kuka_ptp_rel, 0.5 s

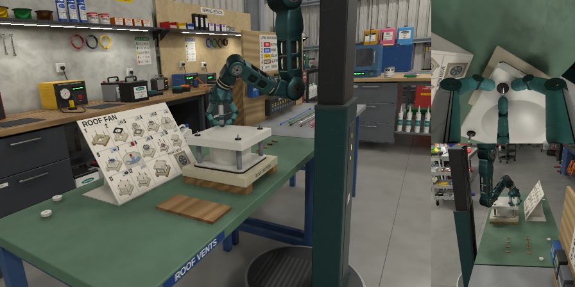R joints -55 -10 131 -33 -95 -134, 277 172 973, 0 0 -100, -100 5 0, 31, tips 0 -24 137, 21 12 137, -21 12 137. Torso joints 806. Base. Camera -348 1247 1233, 51 -82 -26, -86 -51 -6

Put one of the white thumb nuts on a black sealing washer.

PTP_REL {A1 0.00, A2 3.05, A3 5.46, A4 -0.77, A5 -7.10, A6 -4.75}
GRIP(30.1)
SET_thumb({thumb_x 0.0, thumb_y 1.6, thumb_z -0.3})
SET_index({index_x -1.8, index_y -0.3, index_z -1.7})
SET_middle({middle_x 2.0, middle_y -0.1, middle_z 0.4})
